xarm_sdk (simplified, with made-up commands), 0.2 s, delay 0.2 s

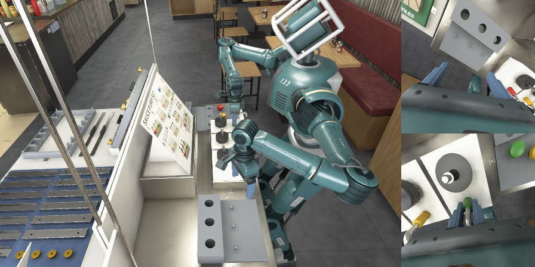R 299 -79 156, 1 0 -100, -11 -99 0, 20. L 323 411 251, 0 1 -100, 35 -94 -1, 90. Base. Camera 418 992 913, 4 -79 -61, -100 0 -6
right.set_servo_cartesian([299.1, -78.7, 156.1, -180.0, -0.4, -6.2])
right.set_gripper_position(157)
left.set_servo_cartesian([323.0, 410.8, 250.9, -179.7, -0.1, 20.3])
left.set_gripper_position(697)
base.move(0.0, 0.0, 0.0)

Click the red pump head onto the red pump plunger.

right.set_servo_cartesian([299.1, -78.8, 158.1, -179.9, -0.1, -5.8])
right.set_gripper_position(281)
left.set_servo_cartesian([322.9, 410.6, 250.5, -179.6, -0.1, 20.4])
